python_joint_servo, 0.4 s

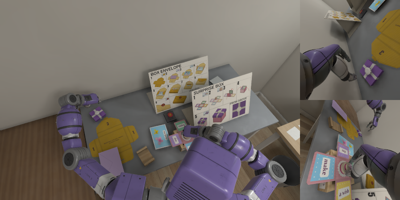R joints 96 49 -66 121 77 -60 -27, 476 -52 89, 35 1 -94, 3 100 2, 12, tips 15 28 124, 15 66 125, 7 45 63, -10 43 56. L joints 86 66 -26 58 91 -80 -79, 564 542 132, 29 21 -93, -59 80 0, 31, tips 15 -15 124, 15 -79 125, 6 -44 74, -10 -40 66. Torso joints 386. Base. Camera 15 102 1080, 56 9 -83, 16 -99 0
right.servo_j([1.672, 0.851, -1.155, 2.107, 1.338, -1.040, -0.476])
right.gripper.move(0.012)
right.move_thumb(0.015, 0.028, 0.124)
right.move_index(0.015, 0.066, 0.125)
right.move_middle(0.007, 0.045, 0.063)
right.move_ring(-0.010, 0.043, 0.056)
left.servo_j([1.499, 1.143, -0.455, 1.005, 1.580, -1.390, -1.377])
left.gripper.move(0.031)
left.move_thumb(0.015, -0.015, 0.124)
left.move_index(0.015, -0.079, 0.125)
left.move_middle(0.006, -0.044, 0.074)
left.move_ring(-0.010, -0.040, 0.066)
torso.move(0.386)
base.move(0.000, 0.000, 0.000)

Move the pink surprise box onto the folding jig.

right.servo_j([1.671, 0.851, -1.156, 2.106, 1.338, -1.040, -0.477])
right.gripper.move(0.016)
right.move_thumb(0.015, 0.026, 0.124)
right.move_index(0.015, 0.069, 0.125)
left.move_thumb(0.015, -0.015, 0.125)
